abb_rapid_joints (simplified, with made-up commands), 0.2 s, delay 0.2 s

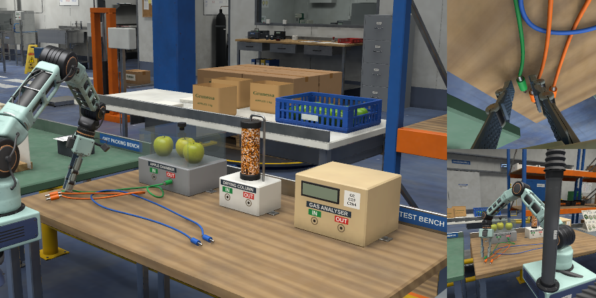R joints -15 47 17 82 4 65 -128, 456 299 33, -32 14 -94, -42 -91 1, 32. Torso joints 287. Base. Camera -739 -1525 651, 72 66 -22, 67 -74 0
MoveAbsJ [-15.4,47.3,17.5,82.5,3.8,64.6,-128.1], v10, fine, tool0;
g_MoveTo 31.5;
Set_torso [286.5];
Set_base [0.0,0.0,0.0];

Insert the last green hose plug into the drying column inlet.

MoveAbsJ [-15.5,48.1,17.4,82.8,3.6,63.3,-128.1], v20, fine, tool0;
